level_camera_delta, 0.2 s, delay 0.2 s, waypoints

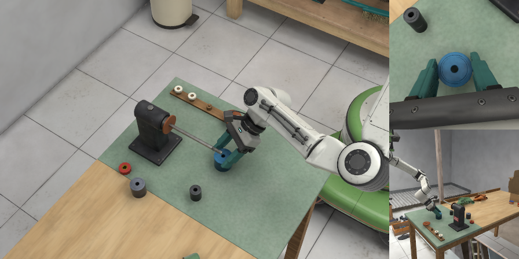R 31 1209 796, -61 75 -26, -38 0 92, 53. Base. Camera 1256, -3 80 59, 100 4 0

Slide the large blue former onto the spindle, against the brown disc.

R500485500500500500491 B500500500
